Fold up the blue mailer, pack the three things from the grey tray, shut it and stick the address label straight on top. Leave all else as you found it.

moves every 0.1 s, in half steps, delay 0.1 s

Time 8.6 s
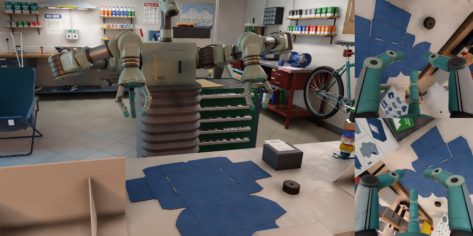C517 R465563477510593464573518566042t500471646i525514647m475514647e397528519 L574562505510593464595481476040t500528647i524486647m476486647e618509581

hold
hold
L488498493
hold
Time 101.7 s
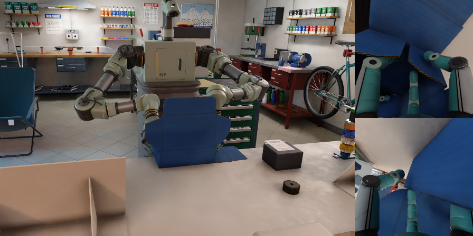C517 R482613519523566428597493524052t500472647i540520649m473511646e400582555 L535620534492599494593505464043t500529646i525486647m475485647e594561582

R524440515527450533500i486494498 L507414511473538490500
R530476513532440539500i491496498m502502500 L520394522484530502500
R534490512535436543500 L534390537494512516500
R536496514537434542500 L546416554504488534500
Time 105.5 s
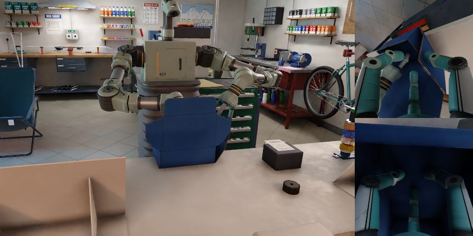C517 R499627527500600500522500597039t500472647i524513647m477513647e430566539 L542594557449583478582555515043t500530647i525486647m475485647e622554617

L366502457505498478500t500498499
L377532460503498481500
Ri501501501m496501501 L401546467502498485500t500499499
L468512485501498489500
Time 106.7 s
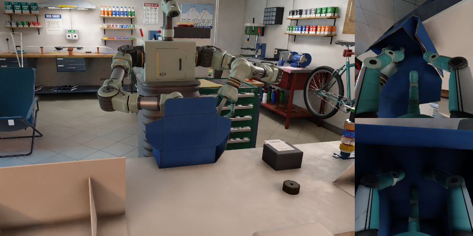C517 R499627527500600500522500597040t500472646i524514646m476514646e430566539 L549589551458588478587546516042t500529646i525486647m475485647e622548613

L638590509497504532500
L567598490496504536500
L487592472497504538500
L409554457499502529500
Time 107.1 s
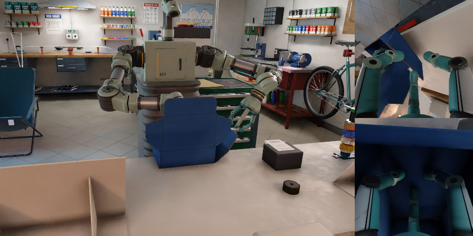C517 R499627527500600500522500598039t500472647i524514647m476514646e430566539 L570601552444580478579560515042t500529646i525486647m475485647e627553631

L365510453
L351482454500500502500
L356478459501498489500
L369496462502498481500
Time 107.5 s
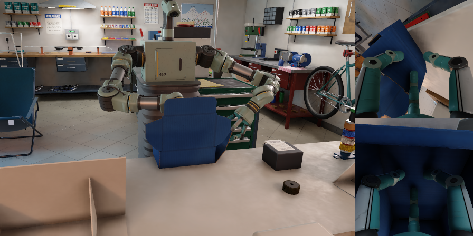C517 R499627527500600500522500598039t500472647i524514647m476514646e430566539 L555607546434572478571569514042t500529646i525486647m474485647e622562623

Ri502501501m495502502 L389514466502498473500m501500500
L416530469501496461500
Rm494502502 L444538473495494448500
L465542474489490439500
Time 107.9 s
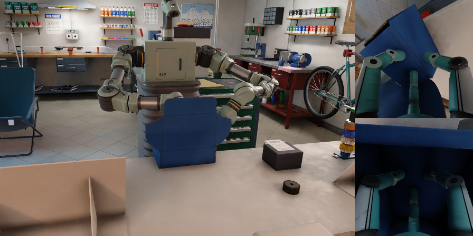C517 R499627526500600500522500598039t500472647i524514647m476514646e430566539 L537607540443580479579560515041t500529646i525490645m475485647e615563607

Rt500498500 L481542472480488437500i502497502
L491534471472486437500i502499501m499500500
L497528472469486442500
Ri502501502 L499518478473490457500
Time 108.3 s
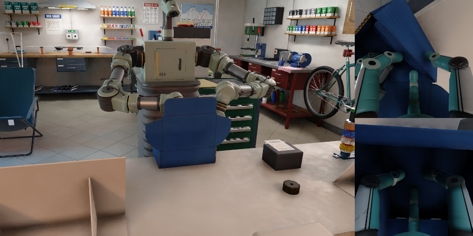C517 R499627527500600500522500598040t500472646i524514646m476514646e430566539 L533614536471591471593534516044t500530646i525481647m475486647e607562595

L501510485483494473500t500499500i500504500
Rt500499501 Lt500497499i498506499m504502499
Ri502502502 Lt500494498i493509497m508504497
Lt500491497i489511495m511506496
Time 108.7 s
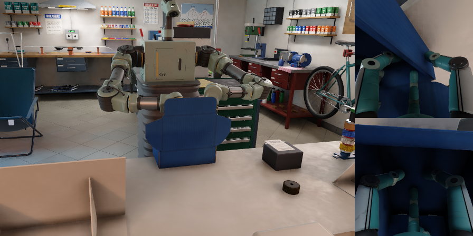C517 R499627527500600500522500598040t500472646i524514646m476514646e430566539 L534616533490591460597519517044t500530647i526481647m475486646e602562590

Li491509496
Rm493502502 Lt500494498i495507498m503502499
L498502499500496498500t500495499i499504500m500500501
L496508499499486494500t500501500i504501501m493496502
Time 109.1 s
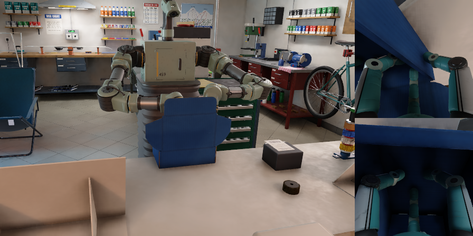C517 R499627526500600500522500598040t500472647i524514646m476514646e430566539 L534617533491591460597518518029t500527646i518486644m485491643e601562589

L491516498500478492500t500506501i511498502m487493503
L489522497501470489500t500508501i513496502m486492503
L489526497501468487500t500507501i513497502
Ri503501502 L491526496501466487500t500504500i511499501
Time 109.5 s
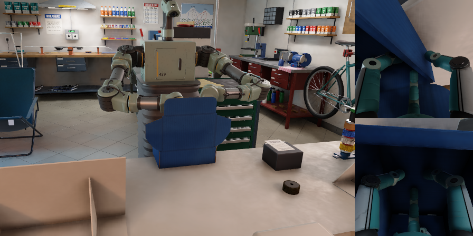C517 R499627526500600500522500598040t500472647i524514646m476514646e430566539 L533618533497591459595515526045t500532646i524483646m474485646e598563587

L491522498499472488500i508500501
L495514497500480492500m499499500
Li503502500
hold
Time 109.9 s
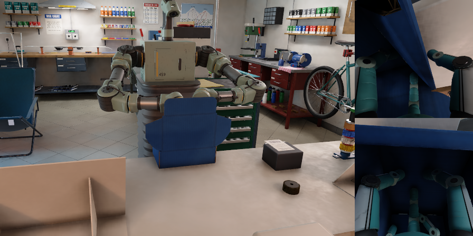C517 R499627526500600500522500598040t500472647i524514646m476514646e430566539 L532622532509591460591509541058t500536647i534480647m470482647e592564582

Rm493502503 Lt500499500i500502500
Lt500498499i497502499m503502499
Lt500494499i492504499m507505498
Lt500488497i484508496m515509495
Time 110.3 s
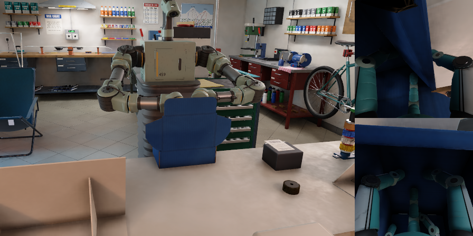C517 R499627526500600500522500598040t500472647i524514647m476514647e430566539 L532622532510591460590508543058t500536646i534481647m469482647e591564581

L502500501500502498500t500481494i476513491m524514490
Rt500498500 L504500501501504498500t500477491i475514488m525516486
Rm493502502 L506500501501504496500m517514490
Ri503501502 L506496499501504496500t500476491i472513485m509513495
